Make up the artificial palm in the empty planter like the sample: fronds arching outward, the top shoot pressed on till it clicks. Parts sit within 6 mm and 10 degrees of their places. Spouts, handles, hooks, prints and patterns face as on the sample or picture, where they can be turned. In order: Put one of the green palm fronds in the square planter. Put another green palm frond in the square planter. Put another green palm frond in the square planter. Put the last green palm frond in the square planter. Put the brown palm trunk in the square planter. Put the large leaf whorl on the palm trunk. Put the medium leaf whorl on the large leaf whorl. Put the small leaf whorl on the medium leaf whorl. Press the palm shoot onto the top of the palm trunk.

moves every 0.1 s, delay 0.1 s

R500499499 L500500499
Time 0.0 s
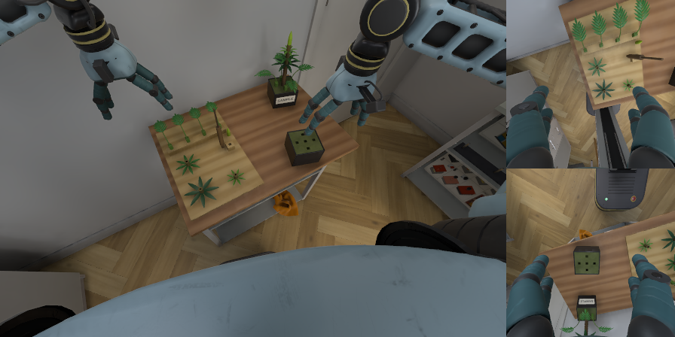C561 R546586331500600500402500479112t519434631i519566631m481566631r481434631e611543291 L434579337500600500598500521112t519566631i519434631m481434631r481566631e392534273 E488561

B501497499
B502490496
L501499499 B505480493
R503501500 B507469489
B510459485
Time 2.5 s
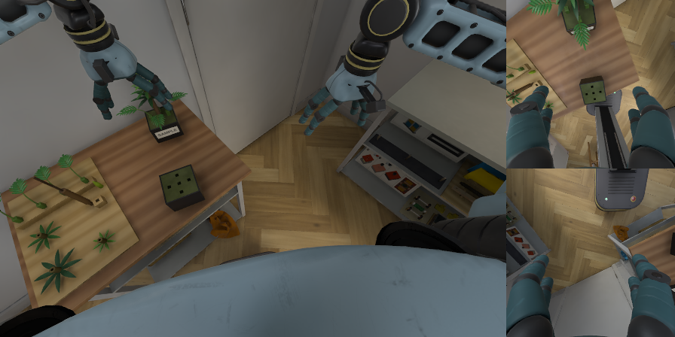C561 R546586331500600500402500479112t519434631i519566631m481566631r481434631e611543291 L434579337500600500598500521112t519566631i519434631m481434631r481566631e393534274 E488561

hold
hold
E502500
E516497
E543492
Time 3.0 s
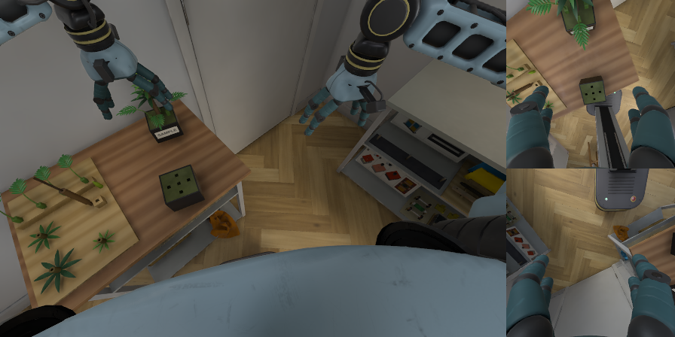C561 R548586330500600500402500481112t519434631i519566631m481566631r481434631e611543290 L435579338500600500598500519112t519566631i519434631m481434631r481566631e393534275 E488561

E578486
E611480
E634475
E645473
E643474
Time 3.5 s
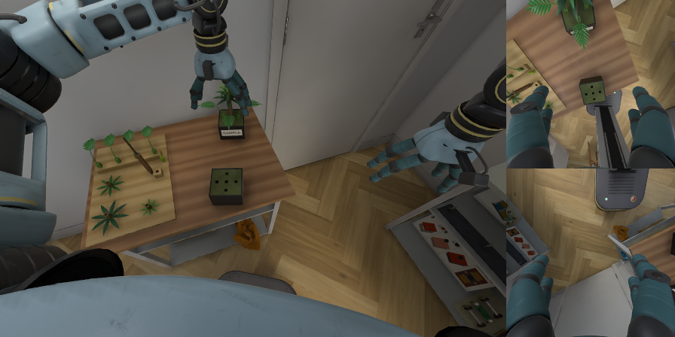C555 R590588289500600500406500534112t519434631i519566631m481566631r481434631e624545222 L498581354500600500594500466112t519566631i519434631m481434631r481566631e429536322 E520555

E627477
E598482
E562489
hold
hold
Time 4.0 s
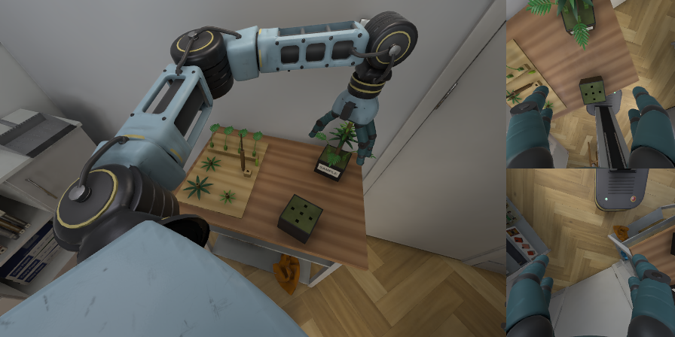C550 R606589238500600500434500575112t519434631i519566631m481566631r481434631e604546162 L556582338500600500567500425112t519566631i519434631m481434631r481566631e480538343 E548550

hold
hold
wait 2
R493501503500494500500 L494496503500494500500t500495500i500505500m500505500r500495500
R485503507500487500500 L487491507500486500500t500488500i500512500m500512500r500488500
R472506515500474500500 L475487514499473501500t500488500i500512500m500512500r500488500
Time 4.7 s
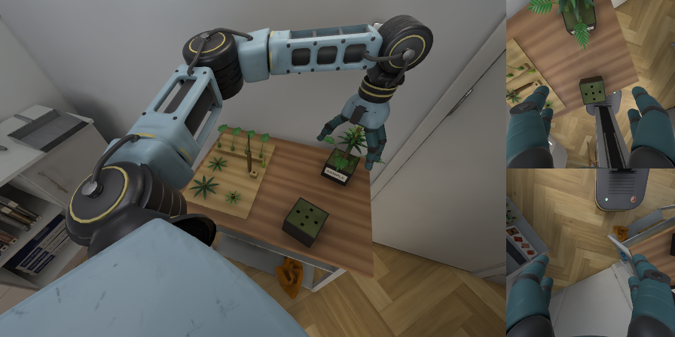C550 R605590237500600500431500573112t519434631i519566631m481566631r481434631e603547162 L557582338500600500569500428107t519561631i519438631m481438631r481562631e481537344 E549550

R461508521500463500500 L463486522498462501500t500489500i500511500m500511500r500489500
R451510525500454500500 L454487529498453501500t500489500i500511500m500511500r500489500
R445511527500449500500 L448490534498448501500t500489500i500511500m500511500r500489500
R444512526501448500500e510499539 L446493537497445501500t500489500i500511500m500511500r500489500
R446512524501450500500e508498542 L445497538497444501500t500489500i500511500m500511500r500489500
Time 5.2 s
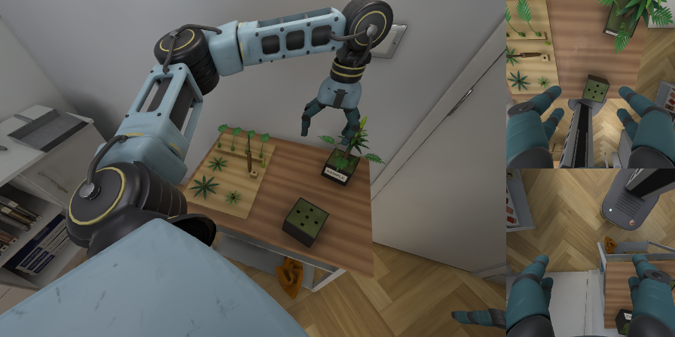C550 R588594246500600499403501523112t519434631i519566631m481566631r481434631e607547173 L541577349500600497598499479072t519543631i519455631m481455631r481545631e466538346 E549550

R456509519501459501500 L445500539497443501500t500489500i500511500m500511500r500489500
R466507513500469501500 L446503540497443500500t500488500i500511500m500511500r500489500
R479504507500481501500 L446506541498443500500t500488500i500512500m500512500r500488500
L445508542498443499500t500493500i500512500m500512500r500488500
L444512543498443499500t500494500i500505500m500505500r500495500
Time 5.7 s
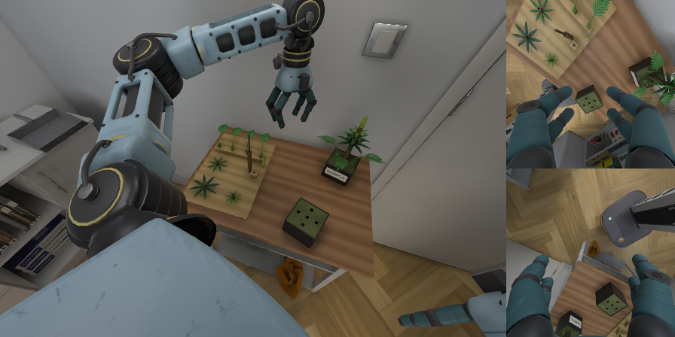C550 R576597252500600499402500482112t519434631i519566631m481566631r481434631e609546183 L520578365504600494585500553040t519527631i519470632m481470632r481530632e447542344 E549550

R499500499501499500500 L444514544498444499500t500496500i500506500m500506500r500494500
L443518544499444499500t500496499i500505499m500505499r500495499
L443520544499444499500t500491497i500515496m500515496r500485496
L443524544500443498500t500499500i500502500m500502500r500498500
L443527544500443498500
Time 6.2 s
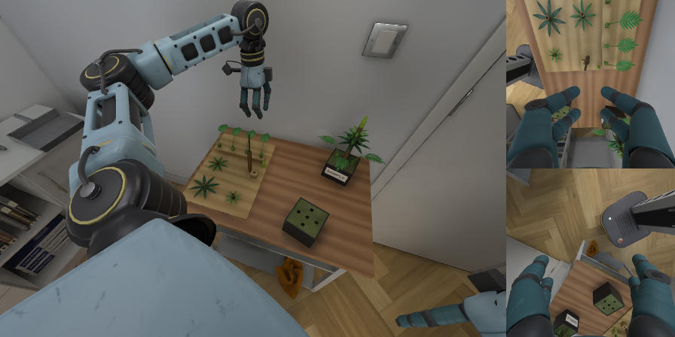C550 R575597252500600500402500481112t519434631i519566631m481566631r481434631e609546183 L499586383510599497525500597021t519519630i519482630m481482630r481518630e433547340 E549550

L443530543501443498500t500504501
L443534541501443498500
L444538539501444498500i500499500m500499500r500501500
L446542537502444498500
L449548534502444499500
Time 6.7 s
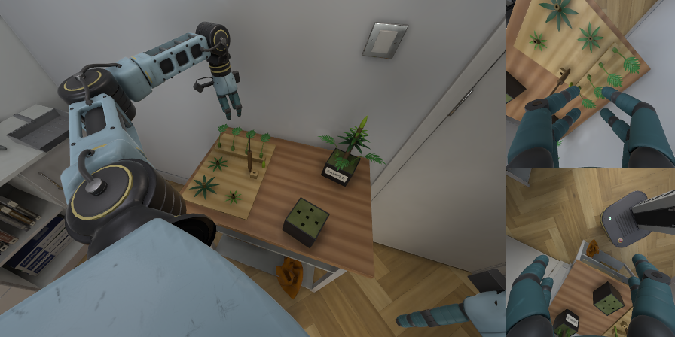C550 R576597252500600500402500481112t519434631i519566631m481566631r481434631e609546183 L477599400513599506451501587029t519523631i519477631m481477631r481523631e425551335 E549550

L453553530503444499500
L463556522503449499500
L473558515503456499500
L485556508503470500500
L493552503
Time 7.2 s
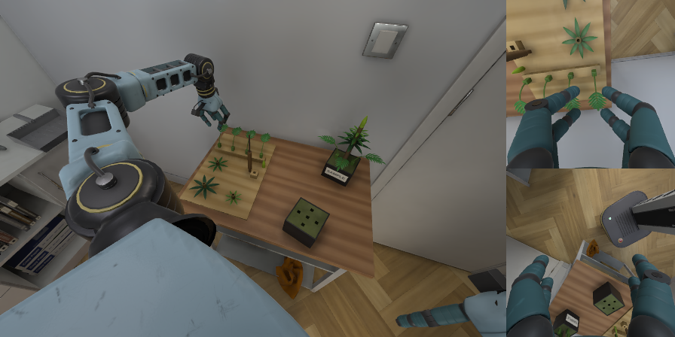C550 R576597252500600500402500481112t519434631i519566631m481566631r481434631e609546183 L463621410507599515408501539029t519523631i519477631m481477631r481523631e424553334 E549550

L498545500
L500536498
L500523498
hold
hold
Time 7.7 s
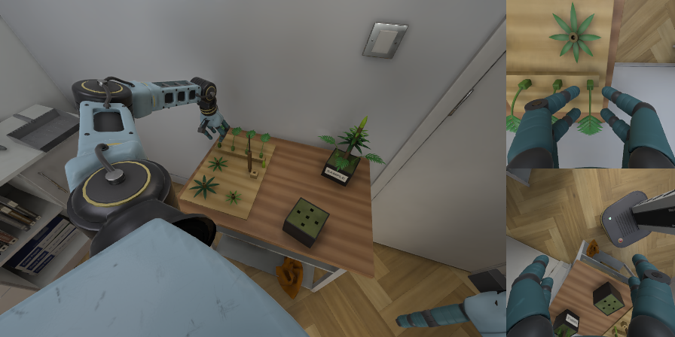C550 R576597252500600500402500481112t519434631i519566631m481566631r481434631e609546183 L462635410505599516406500534029t519523631i519477631m481477631r481523631e427555336 E549550

hold
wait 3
R500499498 L501498498
hold
hold
L500498498
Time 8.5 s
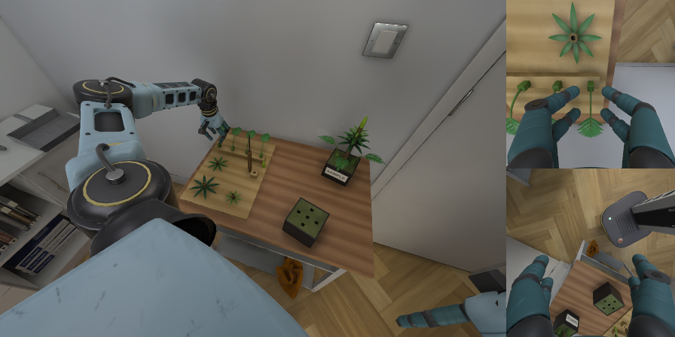C550 R576597252500600500402500481112t519434631i519566631m481566631r481434631e609546183 L463635410506598516406500534029t519523631i519477631m481477631r481523631e427555336 E549550

R500500498
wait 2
L501506502t500498500i500505499m500505499r500495499
L502513505t500488496i500519493m500519493r500481493
L503521509500500499500t500497500i500506499m500506499r500494499
L504525510t500489497i500517494m500517494r500483494
L504524510t500500502i500498503m500498503r500502503
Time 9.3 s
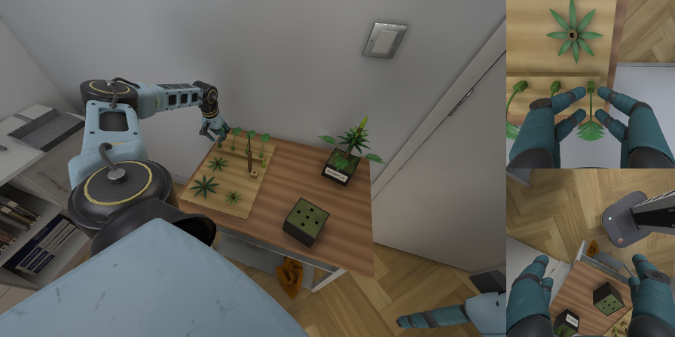C550 R576597252500600500402500481112t519434631i519566631m481566631r481434631e609546183 L463639412506599516406500534012t519516629i519488628m481488628r481512628e431556339 E549550

L503521508t500499502i500499503m500499503r500501503
L502514505t500500502i500497504m500497504r500503504
Lt500502501i500494503m500501502r500499502
Lm500504500r500496500
Lm500505500r500495500
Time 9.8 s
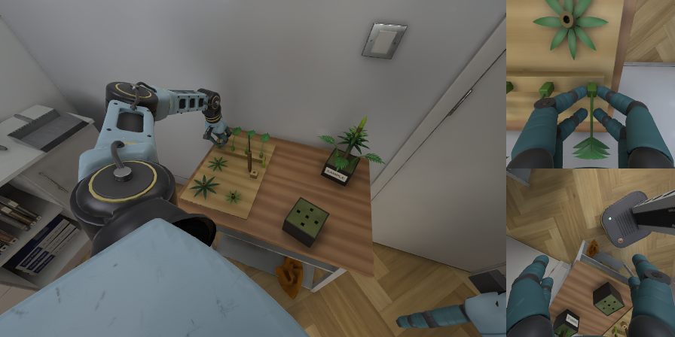C550 R576597252500600500402500481112t519434631i519566631m481566631r481434631e609546183 L464646415506599516406501534012t519515631i519487631m481489631r481511631e436559341 E549550

Lm500505500r500495500
Lm500505500r500495500
Lt500488495i500518492m500515492r500485492
Lt500495500i500505500m500503500r500497500
Lt500498501i500499501m500502500r500498500
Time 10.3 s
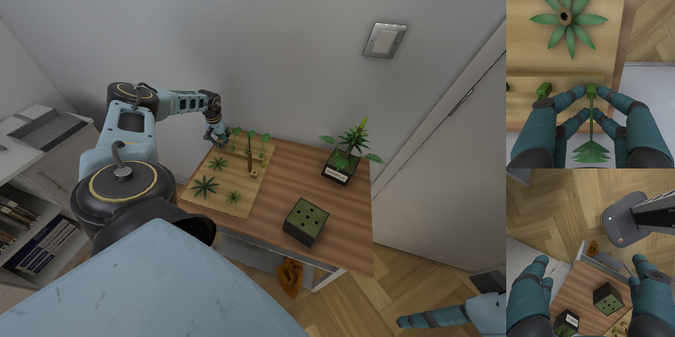C550 R576597252500600500402500481112t519434631i519566631m481566631r481434631e609546183 L464646415506598516406501534008t519513630i519489630m481494631r481506631e436559341 E549550

Lt500491496i500515493m500518491r500482491
Lt500479488i500532479m500533476r500467476
Lt500473482i500541468m500541464r500459464
Lt500474484
hold
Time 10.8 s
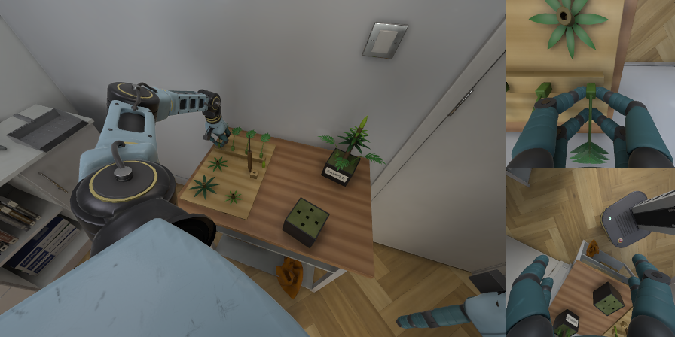C550 R576597252500600500402500481112t519434631i519566631m481566631r481434631e609546183 L464646415506598516406501534006t519511629i519489630m481495631r481505631e436559341 E549550

L500497499i500540469
L500490499
L500481499
L501469498500501500500
L506460496500502500500
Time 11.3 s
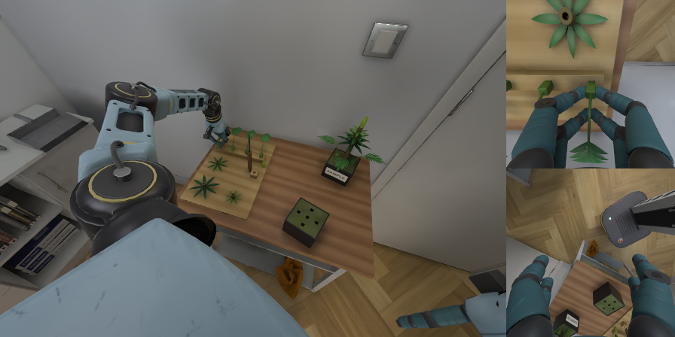C550 R576597252500600500402500481112t519434631i519566631m481566631r481434631e609546183 L464643415506598516406501534006t519511629i519489630m481495631r481505631e434557340 E549550

L521452492500504500500
L537448486501506500500
L554450479501508500500
L565456471501509500500
L571465465501510500500
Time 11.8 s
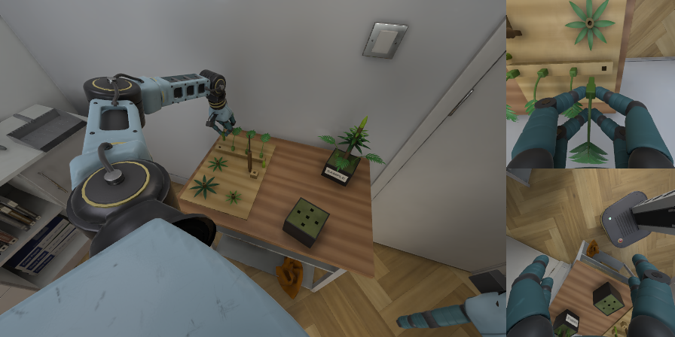C550 R576597252500600500402500481112t519434631i519566631m481566631r481434631e609546183 L476625411508598517408500540006t519511629i519489630m481495631r481505631e431554339 E549550

L573472459501510499500
L572478454501510499500
L571482449501510499500e518495510
L569486445501510499500e522496511
L567488442501509499500e525496511
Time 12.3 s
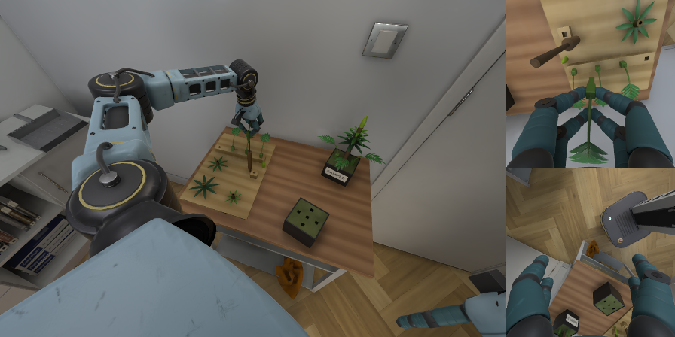C550 R576597252500600500402500481112t519434631i519566631m481566631r481434631e609546183 L504615394510598517414500552006t519511629i519489630m481495631r481505631e436552341 E549550

L564491438500509499500e528497511
L561493435500508499500e531497510
L557495432e534498510
L554498429e537497509
L550500427
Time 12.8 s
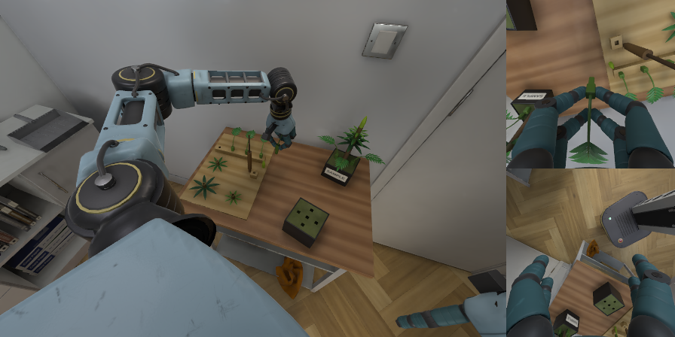C550 R575597252500600500402500481112t519434631i519566631m481566631r481434631e609547183 L528612370512598517420499560006t519511629i519489630m481495631r481505631e448551345 E549550

L546503424
L542506422
L537511422
L529521429t500475486i500540468
L521529440e541509498
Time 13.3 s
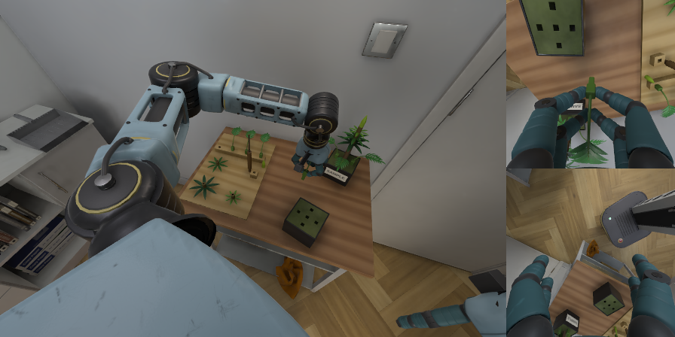C550 R575597252500600500402500481112t519434631i519566631m481566631r481434631e609546183 L545614341512598518420499560006t519511629i519489630m481495631r481505631e465552347 E549550

L512533460
L505531478
L501522491
L499513497
hold
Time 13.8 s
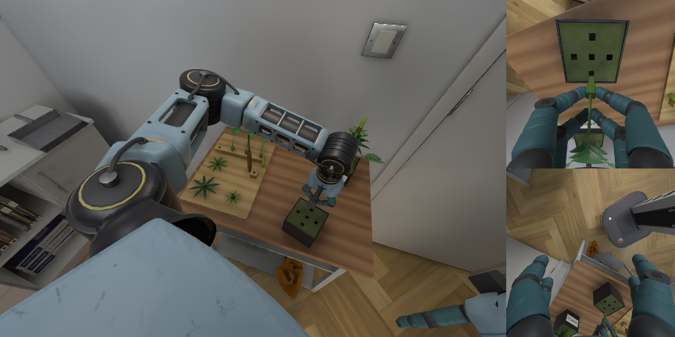C550 R575597252500600500402500481112t519434631i519566631m481566631r481434631e609546183 L549626329513598517420500560006t519511629i519489630m481495631r481505631e472556347 E549550

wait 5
L499500500
hold
L498500500
hold
hold
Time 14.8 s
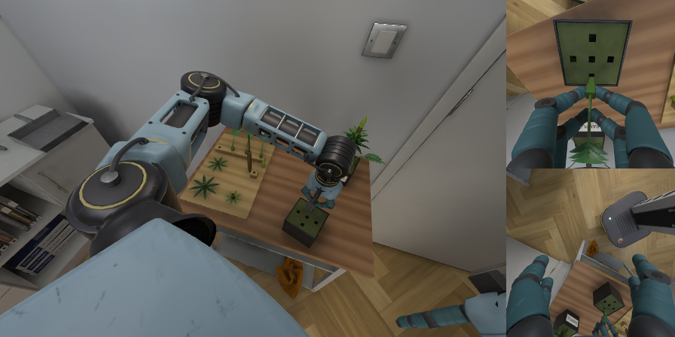C550 R575597252500600500402500481112t519434631i519566631m481566631r481434631e609546183 L549627329513598517420500561006t519511629i519489630m481495631r481505631e472556347 E549550

hold
hold
L500504500500501498500
L499508500499502496500
L499510500499502496500t500476486i500541467
L499510500
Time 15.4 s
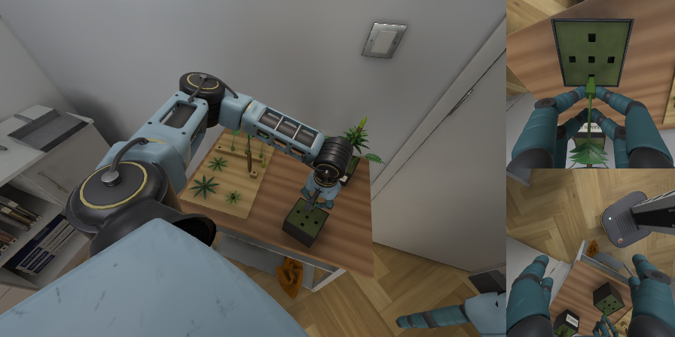C550 R575597252500600500402500481112t519434631i519566631m481566631r481434631e609546183 L549629329516597516421503562006t519511629i519489630m481495631r481505631e470557347 E549550

L499510499500501498500
L499510499
L499507499
hold
hold
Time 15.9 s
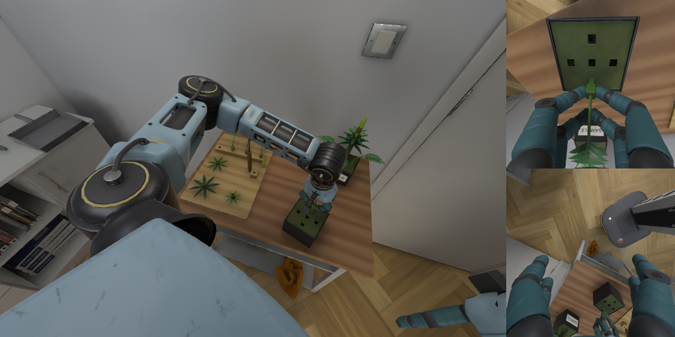C550 R575597252500600500402500481112t519434631i519566631m481566631r481434631e609546183 L549631329518597515422504562006t519511629i519489630m481495631r481505631e470558347 E549550

hold
L499507500
L499511500
L499515500
L499517500
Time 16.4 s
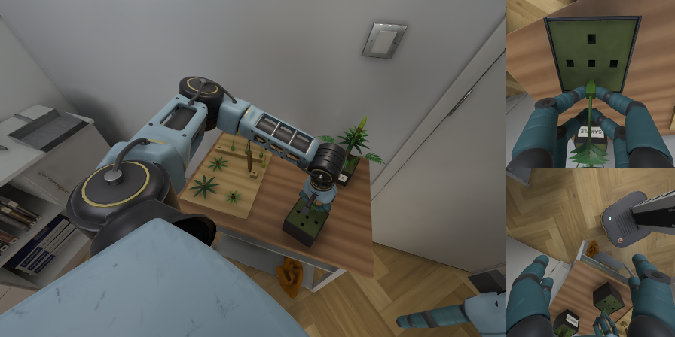C550 R575597252500600500402500481112t519434631i519566631m481566631r481434631e609547183 L549633329517597515422504562006t519511629i519490630m481495631r481505631e470559347 E549550

L499518500
L499517500
L499513500
L499511500t500474484i500539470
L499506500
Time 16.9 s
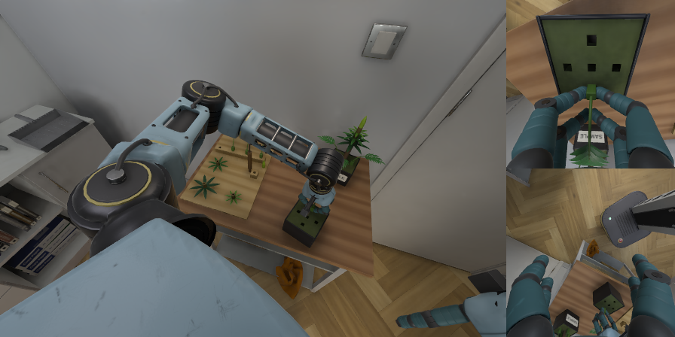C550 R576597252500600501402500481112t519434631i519566631m481566631r481434631e609547184 L549636330518597515422504562005t518512629i519490629m481495631r481505631e471561347 E549550

L499501501
L499500501
hold
hold
hold
L499500500t500486494i500522488m500524486r500477486
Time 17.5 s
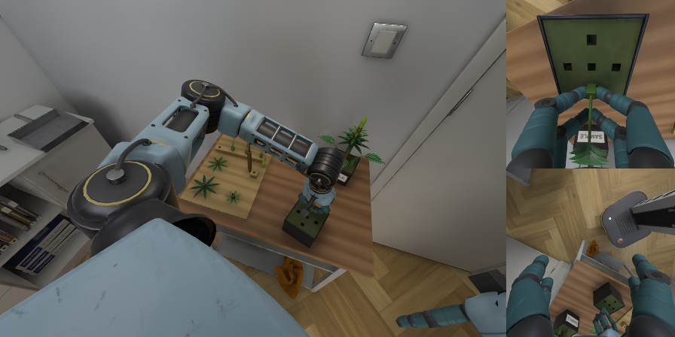C550 R575597252500600500402500481112t519434631i519566631m481566631r481434631e609546183 L549636329517597515422504562006t518512629i519490630m481495631r481505631e471561347 E549550

L500499500t500501500i500501500m500499500r500499500
Lt500502500i500498500m500498500r500502500
L499498499t500504500i500496500m500496500r500504500
L498492497t500510500i500490500m500486499r500515499
L496482495t500514501i500488500m500485499r500516499e494498501
L493470491t500509502i500492501r500513500e490500501
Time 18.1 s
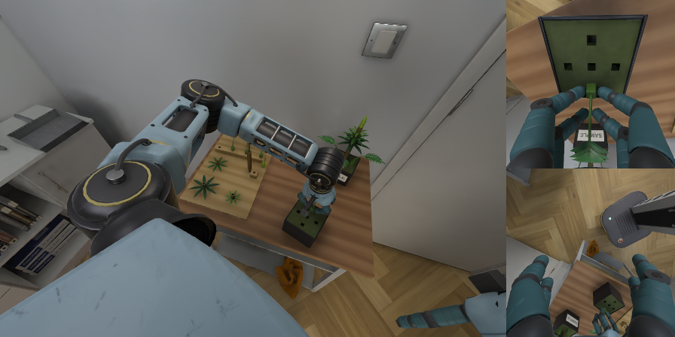C550 R575597252500600500402500481112t519434631i519566631m481566631r481434631e609546183 L549634328517597516422504562025t518522629i519481630m481484631r481516631e470560346 E549550

L490459490500499500500t500501502m500493500e487501501
L489451499t500497501r500503500e486495501
L489447514500497501500
L487452538500496501500
L483461557500495501500
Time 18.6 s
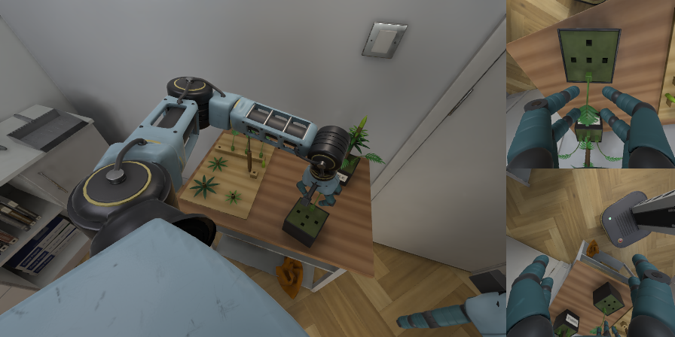C550 R575596252500600500402500481112t519434631i519566631m481566631r481434631e609546183 L545616331517597516420504560030t518523631i519477631m481478631r481523631e464557347 E549550

L477470569499494501500
L470477574500493501500
L464482575500493502500
L459487574500493502500
L454492571500493502500
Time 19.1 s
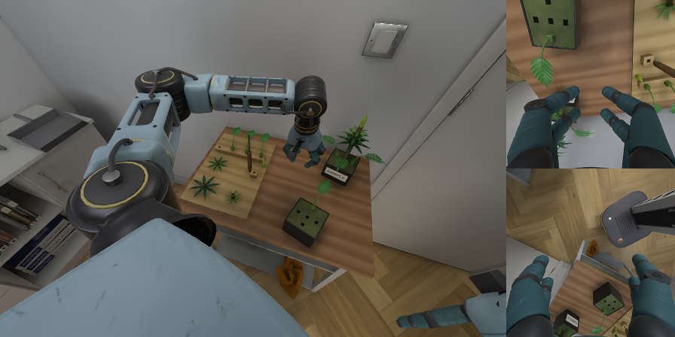C550 R575596252500600500402500481112t519434631i519566631m481566631r481434631e609546183 L534607359514598516416503553030t518523631i519477631m481477631r481523631e450554346 E549550

L449496569500493501500
L444501565500493501500
L440505562501493501500
L437510556501493502500
L434515552501493502500
